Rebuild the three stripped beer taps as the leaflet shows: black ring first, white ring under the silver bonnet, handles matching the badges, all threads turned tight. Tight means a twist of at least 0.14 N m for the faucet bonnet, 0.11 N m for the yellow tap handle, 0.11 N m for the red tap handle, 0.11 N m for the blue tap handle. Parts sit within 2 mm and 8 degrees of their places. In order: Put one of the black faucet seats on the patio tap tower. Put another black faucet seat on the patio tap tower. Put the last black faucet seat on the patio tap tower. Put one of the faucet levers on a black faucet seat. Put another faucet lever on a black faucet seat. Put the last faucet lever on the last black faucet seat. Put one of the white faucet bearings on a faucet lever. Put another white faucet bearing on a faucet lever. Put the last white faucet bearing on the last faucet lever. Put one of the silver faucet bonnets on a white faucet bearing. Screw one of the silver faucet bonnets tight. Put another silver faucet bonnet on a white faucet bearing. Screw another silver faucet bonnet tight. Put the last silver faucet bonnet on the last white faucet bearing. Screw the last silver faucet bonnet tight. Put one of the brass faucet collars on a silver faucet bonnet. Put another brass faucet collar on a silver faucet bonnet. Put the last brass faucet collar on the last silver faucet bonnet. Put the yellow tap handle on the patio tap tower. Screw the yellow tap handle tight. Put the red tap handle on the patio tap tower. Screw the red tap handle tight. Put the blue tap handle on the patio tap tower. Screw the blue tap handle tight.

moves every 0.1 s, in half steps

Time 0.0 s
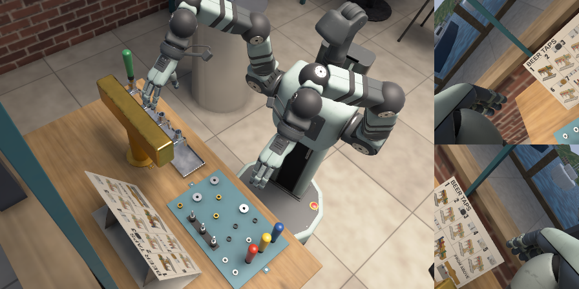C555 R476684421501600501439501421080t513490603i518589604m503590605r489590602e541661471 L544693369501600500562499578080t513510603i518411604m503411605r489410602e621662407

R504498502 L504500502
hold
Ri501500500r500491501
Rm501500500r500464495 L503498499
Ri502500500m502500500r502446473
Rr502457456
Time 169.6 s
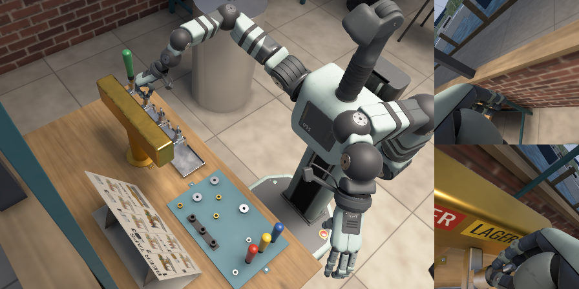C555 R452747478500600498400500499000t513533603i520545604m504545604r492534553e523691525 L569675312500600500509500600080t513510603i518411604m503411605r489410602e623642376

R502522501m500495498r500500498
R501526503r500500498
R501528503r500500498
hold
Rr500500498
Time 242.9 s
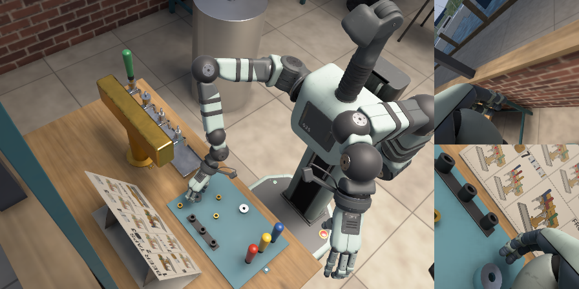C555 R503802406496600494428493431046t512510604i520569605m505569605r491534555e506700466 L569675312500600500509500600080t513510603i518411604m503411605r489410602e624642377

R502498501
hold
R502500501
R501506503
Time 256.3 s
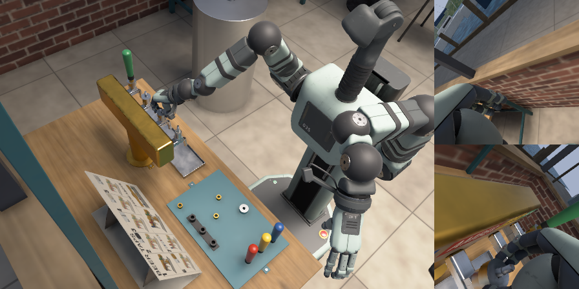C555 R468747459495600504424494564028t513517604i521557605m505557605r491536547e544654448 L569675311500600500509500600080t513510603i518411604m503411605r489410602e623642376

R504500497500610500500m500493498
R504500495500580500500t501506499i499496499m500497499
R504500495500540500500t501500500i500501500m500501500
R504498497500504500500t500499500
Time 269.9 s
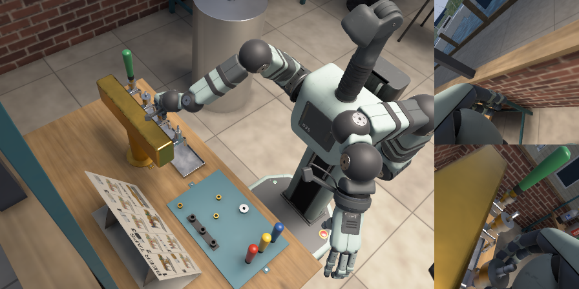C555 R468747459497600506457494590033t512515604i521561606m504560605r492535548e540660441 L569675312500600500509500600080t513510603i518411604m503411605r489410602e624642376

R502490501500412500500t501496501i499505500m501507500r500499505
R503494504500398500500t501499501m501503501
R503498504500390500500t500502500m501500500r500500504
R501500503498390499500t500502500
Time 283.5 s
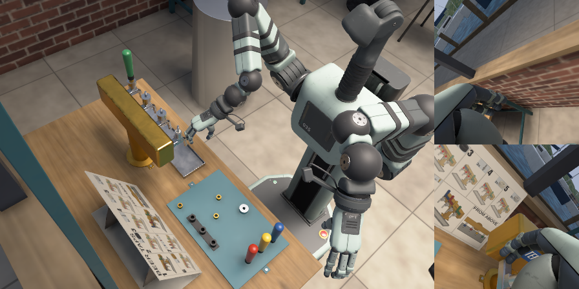C555 R503742428493600497405492471047t512510604i519569605m505569605r492534555e531654485 L569675312500600500509500600080t513510603i518411604m503411605r489410602e624642376

R560566454498466499500
R559570457498466499500
R559570460498466499500
R561570461500466500500
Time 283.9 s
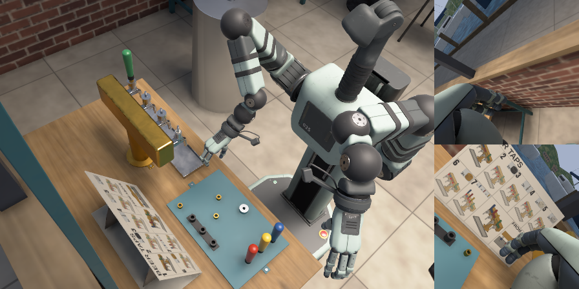C555 R516757417494600494415492447047t512510604i519569605m505569605r492534555e526660469 L569676311500600500509500600080t513510603i518411604m503411605r489410602e623642376

R561570461500466500500
R561570461498466499500
R560570463498466499500
R559570462500466500500
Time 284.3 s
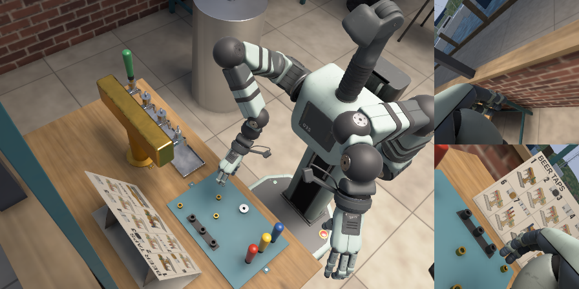C555 R530775407496600493434492425047t512510604i519569605m505569605r492534555e521672452 L569676311500600500509500600080t513510603i518411604m503411605r489410602e624642376

R559570462500466500500
R560570463500466500500
R558570464500468500500
R549566468498472499500
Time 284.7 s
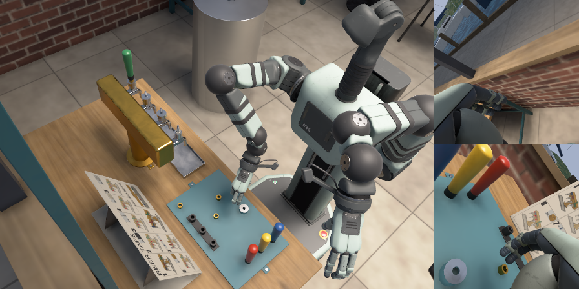C555 R542791398497600492455492411047t512510604i519569605m505569605r492534555e516690443 L569675311500600500509500600080t513510603i518411604m503411605r489410602e624642376

R537560478498480499500
R520544490500488500500
R508528497e495528502
R502512501e494518504
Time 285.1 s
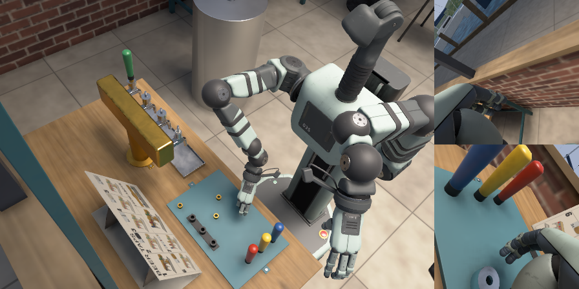C555 R547801395498600492464492407047t512510604i519569605m505569605r492534555e515702442 L569675311500600500509500600080t513510603i518411604m503411605r489410602e624642376

hold
hold
hold
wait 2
R500500500
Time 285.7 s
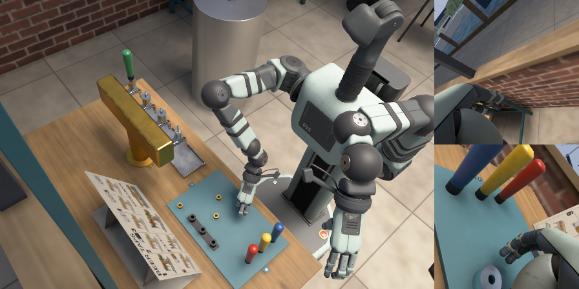C555 R547802395498600492464492407047t512510604i519569605m505569605r492534555e514702442 L569675311500600500509500600080t513510603i518411604m503411605r489410602e624642376

hold
R499500502
hold
hold
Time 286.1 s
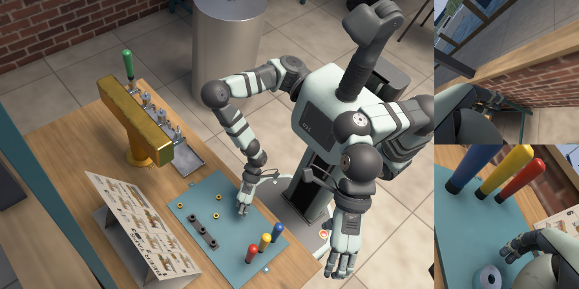C555 R547802395498600492464492407047t512510604i519569605m505569605r492534555e514702442 L569675311500600500509500600080t513510603i518411604m503411605r489410602e624642376

R500506504
R498514508
R499518506
R501516503t500503500i500498500m500498500
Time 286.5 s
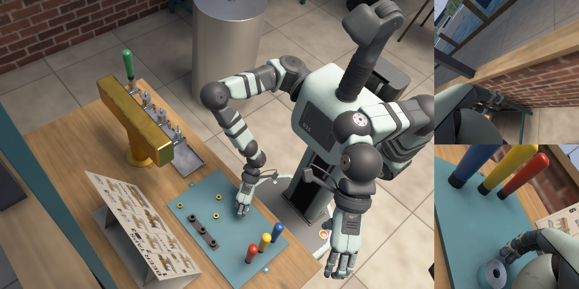C555 R546805396498600492464492407047t512510604i519569605m505569605r492534555e514704443 L569675311500600500509500600080t513510603i518411604m503411605r489410602e624642376

R502510501t500506500i500495500m500495500
Rt500510500i500492500m500491500
Rt500510500i500490500m500490500
Rt500503500i500496500m500495500
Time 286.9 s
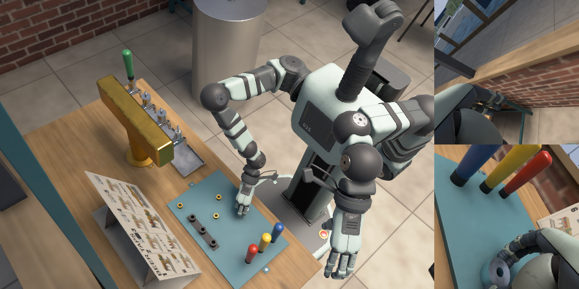C555 R546806396498600492464492407030t512518604i520561605m505560606r492534555e514706442 L569675311500600500509500600080t513510603i518411604m503411605r489410602e624642376

Rt500498500i501500500m500499500
Rt501503500i500499500m500498499
Rt501509498i500497499m500496498r500500498
hold
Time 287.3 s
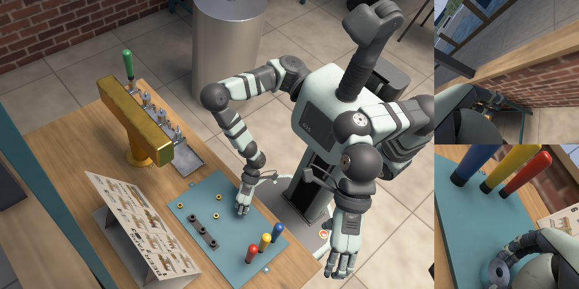C555 R546806396498600492464492407029t513518604i520561605m505560605r492534554e514705442 L569675311500600500509500600080t513510603i518411604m503411605r489410602e624642376

R502496501t500509498i500496499m500496499r500500498
R502484501t500508499r500500498
R498470504i499495500m500495499r500500498
R488446510500494500500r500500498
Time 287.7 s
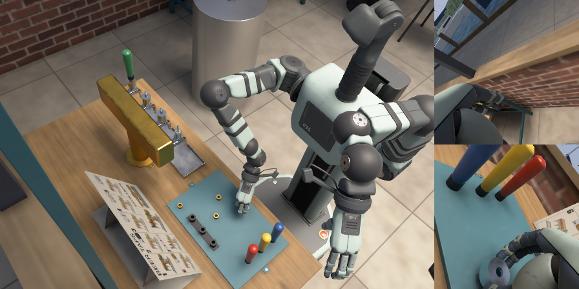C555 R546802396498600492465492407029t513518604i520560605m506559605r492534551e514703443 L569676311500600500509500600080t513510603i518411604m503411605r489410602e624642376

R475426519500486500500e486426562
R457418530502476501500m500496499r500500498e474424609
R443420539500470500500e477434640
R439420544498466499500e490440649
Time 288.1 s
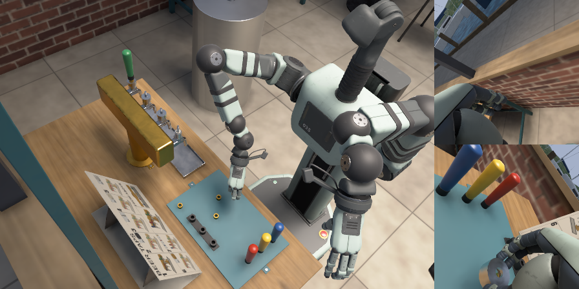C555 R536784403500600491483491402029t513518604i520560606m506559605r492534549e509687465 L569675311500600500509500600080t513510603i518411604m503411605r489410602e624642376

R438422545500464500500i500497499r500501498e508448639
R439422544500464500500
R440422542500466500500
R440424542502466501500
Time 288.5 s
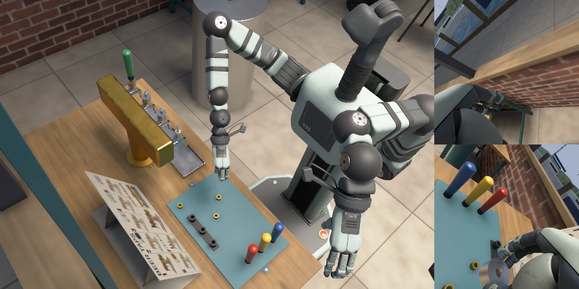C555 R524769411502599490507490401029t513518604i520560605m506559605r492535548e514677493 L569675312500600500509500600080t513510603i518411604m503411605r489410602e624642376

R439424544503464499500i499496499r500501499
R439422544501464498500
R439422544500466500500
R439424544502466501500
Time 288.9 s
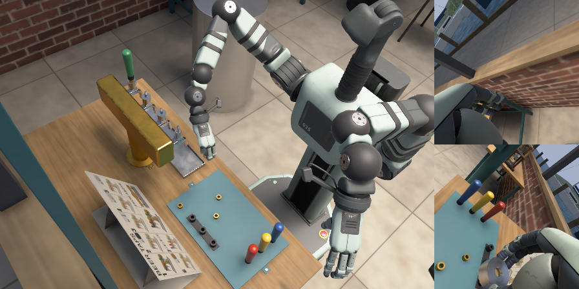C555 R510752421504599490533489406029t512518604i520560605m506559605r492536547e521672506 L569675312500600500509500600080t513510603i518411604m503411605r489410602e624642376

R439424544503466499500
R436430545503464499500
R433438547502464501500
R433448547500466500500
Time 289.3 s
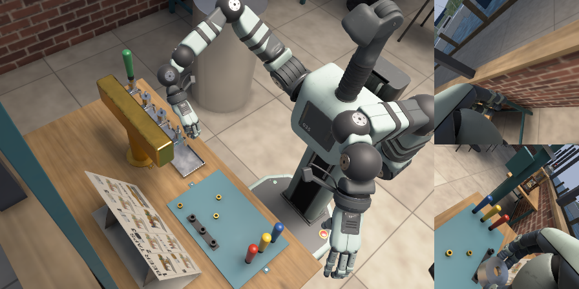C555 R493736433506599492559490420028t512518604i520560605m506559605r492536547e523668504 L569675312500600500509500600080t513510603i518411604m503411605r489410602e624642376

R438460545501470498500
R454474535503478499500
R472484520502486501500
R489492508
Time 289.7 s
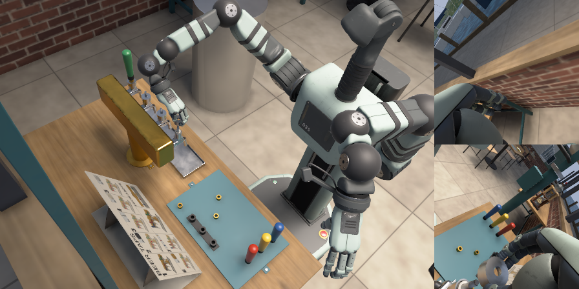C555 R483731440507600493570490430028t512518604i520560605m506559605r492536547e521667497 L569675312500600500509500600080t513510603i518411604m503411605r489410602e624642376

hold
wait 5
R504498500
hold
R504498500
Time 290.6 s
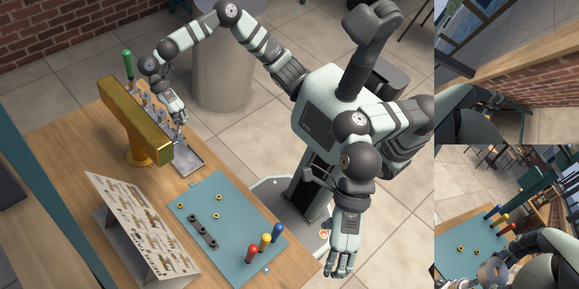C555 R484731440507600493570490430028t512518604i520560605m506559605r492536547e521667497 L569675312500600500509500600080t513510603i518411604m503411605r489410602e624642376

hold
hold
R503508499
R502518501
R502528501
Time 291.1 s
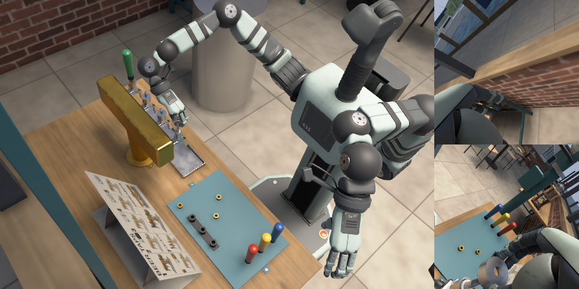C555 R484733440507600493570490430028t512518604i520560605m506559605r492536547e520668497 L569675312500600500509500600080t513510603i518411604m503411605r489410602e624642376

R504536502
R504534502
R504528500
R504528500
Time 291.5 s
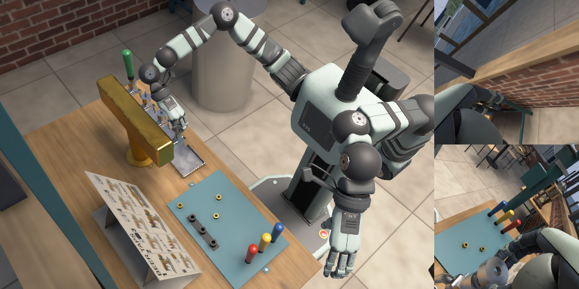C555 R484741440507600493570490430028t512518604i520560605m506559605r492536547e518670497 L569675312500600500509500600080t513510603i518411604m503411605r489410602e624642376

R503532499
R503526499
R504518502
R504512502m499498500
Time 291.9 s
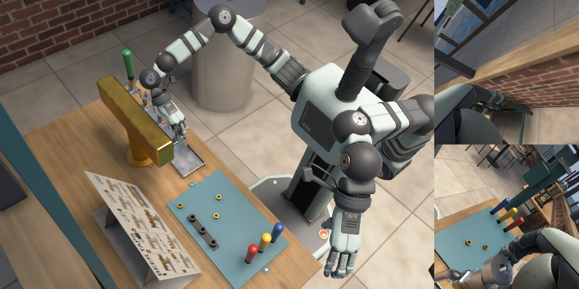C555 R484746440507600493570490430028t512518604i520560605m506558605r492536547e517672496 L569675312500600500509500600080t513510603i518411604m503411605r489410602e624642376

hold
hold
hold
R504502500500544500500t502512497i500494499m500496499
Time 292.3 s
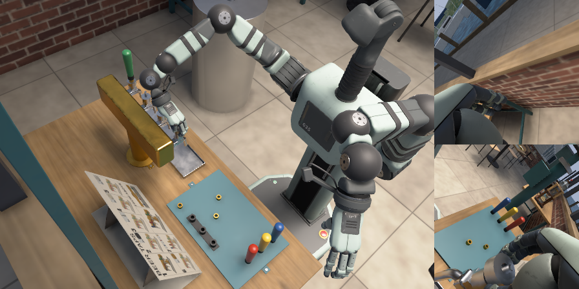C555 R484746440507600493570490430028t512519604i520560605m505558605r492536547e517672496 L569675312500600500509500600080t513510603i518411604m503411605r489410602e624642376

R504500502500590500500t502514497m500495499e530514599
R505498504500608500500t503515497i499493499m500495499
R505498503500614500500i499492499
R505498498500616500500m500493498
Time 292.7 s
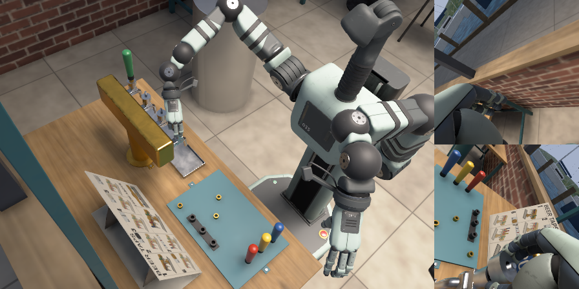C555 R484747440502600491503491400020t513524604i520558605m505556605r492536547e525676517 L569675312500600500509500600080t513510603i518411604m503411605r489410602e623642376

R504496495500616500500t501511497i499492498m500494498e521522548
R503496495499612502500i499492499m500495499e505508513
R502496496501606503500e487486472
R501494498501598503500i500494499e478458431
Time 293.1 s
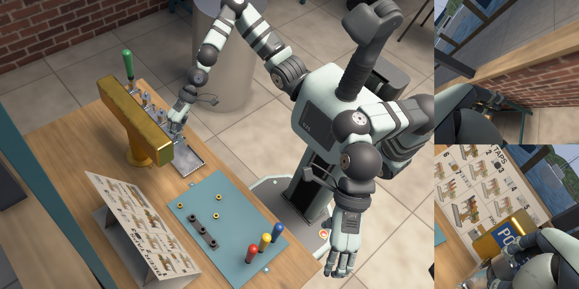C555 R484747440496600493428492431015t513526603i520555605m505553605r492536547e527677521 L569675312500600500509500600080t513510603i518411604m503411605r489410602e623642376

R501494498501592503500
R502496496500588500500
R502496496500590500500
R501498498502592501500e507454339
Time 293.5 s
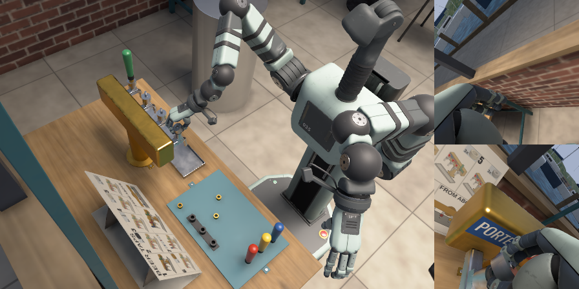C555 R484747440494600498400494492015t513526603i520555605m505553605r492536547e526660493 L569675312500600500509500600080t513510603i518411604m503411605r489410602e623642376

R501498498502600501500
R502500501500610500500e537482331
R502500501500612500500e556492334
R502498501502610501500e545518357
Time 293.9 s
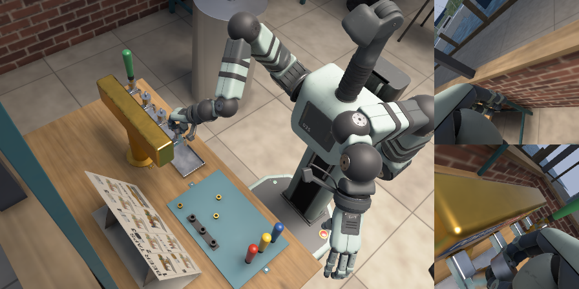C555 R484747440496600504424494565015t512526603i520555605m505553605r492536547e533656459 L569676311500600500509500600080t513510603i518411604m503411605r489410602e623642376

R502498501502582501500t500504499i499497499m500499499
R502498501500538500500t501500500i500501500m500501500
R501498503500502500500t500499500
R504494502500478500500t500499500
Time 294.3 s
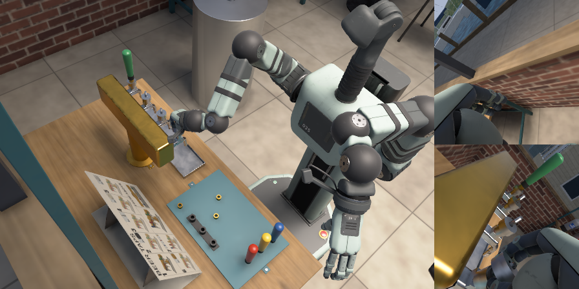C555 R484747440497600507452493587018t513525603i520556605m505554605r492536547e535660448 L569676311500600500509500600080t513510603i518411604m503411605r489410602e624642376

R504490502500452500500t500499500i500501500m500501500
R504488502498428499500t500499500i500502500m500502500
R502490501498408499500t500494500i500506500m500506500r500500501
R501496503500394500500t500489501i500509500m500510500r500499504
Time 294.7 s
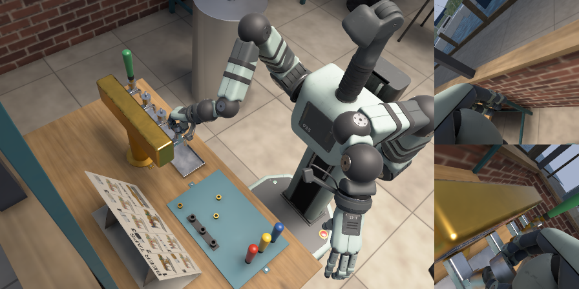C555 R484745439495600504415494552023t512522603i520559605m505557605r492536547e538652461 L569676311500600500509500600080t513510603i518411604m503411605r489410602e624642376

R503498504500394500500t500490501i500507500
R501498503498402499500r500499504
R499498502497408501500r500499504
R499500502499412502500m501501500r500499504e485536637
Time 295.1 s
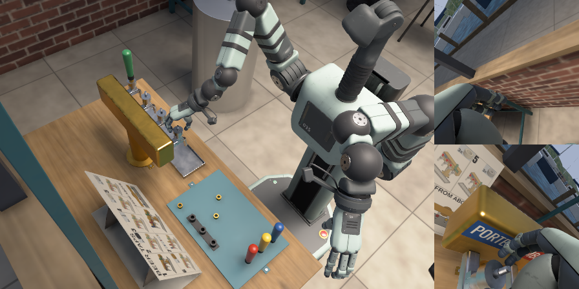C555 R484745439494600497402493480040t512513604i521566605m505565605r492535552e536651491 L569675312500600500509500600080t513510603i518411604m503411605r489410602e623642376

R502500501500414500500t500500501i499500500r500499503e501528598
R503498499500416500500e515504543
R503496499500414500500t500501500e506502516
R502496496499410502500
